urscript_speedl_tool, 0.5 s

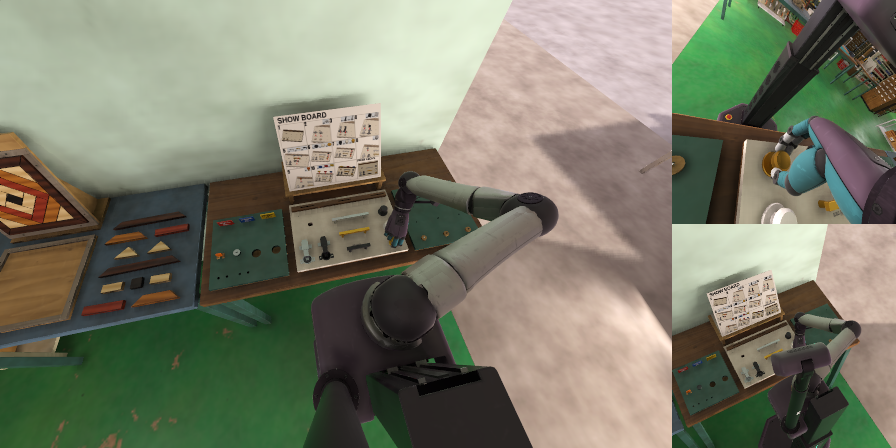R 237 822 401, 0 100 0, -26 0 -97, 24, tips 15 26 124, 24 64 125, 7 66 125, -10 41 61, -21 40 55. Base. Head -12 60. Camera 1751, 0 87 50, 100 0 0

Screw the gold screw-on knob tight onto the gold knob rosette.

speedl(in_tool([-0.003, 0.002, 0.000, 0.00, 0.00, 1.97]), a=5)
rq_move(231)
set_thumb([0.001, 0.008, -0.004])
set_index([0.000, -0.001, -0.002])
set_middle([0.000, -0.002, 0.000])
set_ring([-0.001, 0.002, -0.008])
set_little([-0.002, 0.003, -0.008])
set_base([0.000, 0.000, 0.000])
set_head([0.00, 0.00])
